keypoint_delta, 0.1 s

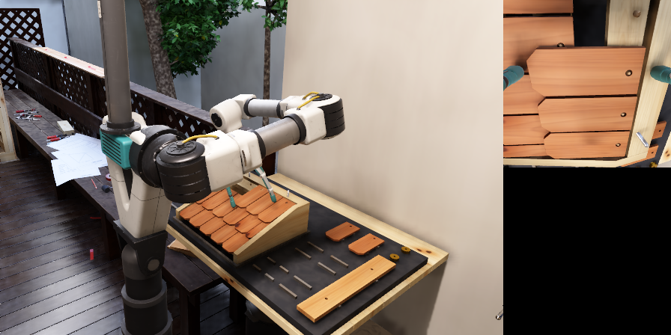R 40 618 1225, 38 92 -3, 92 -37 14, 159, tips 0 -86 199, 74 43 200, -75 43 199. Base. Camera 764, 1 39 92, 100 -3 0

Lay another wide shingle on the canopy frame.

R522471493493500495503501498t500499500i500500500m500499500 B500500500
